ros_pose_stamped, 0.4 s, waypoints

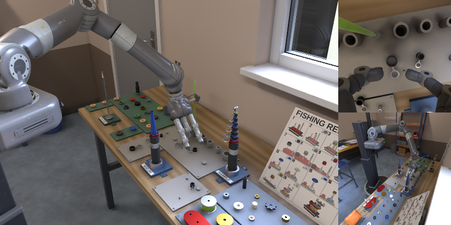R 657 -152 57, 10 -12 -99, -54 -84 4, 40, tips 0 -33 158, 30 124 157, 0 31 160, -30 124 157. Base. Camera -266 -850 763, 68 57 -46, 63 -78 -4
pose: {position: {x: 0.6568, y: -0.1517, z: 0.0573}, orientation: {x: 0.957, y: -0.279, z: 0.066, w: 0.042}}
gripper: {position: 0.0401}
thumb: {thumb_x: 0.0000, thumb_y: -0.0328, thumb_z: 0.1578}
index: {index_x: 0.0303, index_y: 0.1242, index_z: 0.1570}
middle: {middle_x: 0.0000, middle_y: 0.0307, middle_z: 0.1604}
ring: {ring_x: -0.0303, ring_y: 0.1244, ring_z: 0.1569}
base: {forward: 0.0000, left: 0.0000, turn_left: 0.000}

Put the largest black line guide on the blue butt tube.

pose: {position: {x: 0.6662, y: -0.1513, z: 0.0123}, orientation: {x: 0.943, y: -0.322, z: 0.076, w: 0.046}}
gripper: {position: 0.0405}
thumb: {thumb_x: 0.0000, thumb_y: -0.0334, thumb_z: 0.1586}
index: {index_x: 0.0303, index_y: 0.1237, index_z: 0.1576}
middle: {middle_x: 0.0000, middle_y: 0.0307, middle_z: 0.1605}
ring: {ring_x: -0.0303, ring_y: 0.1243, ring_z: 0.1571}
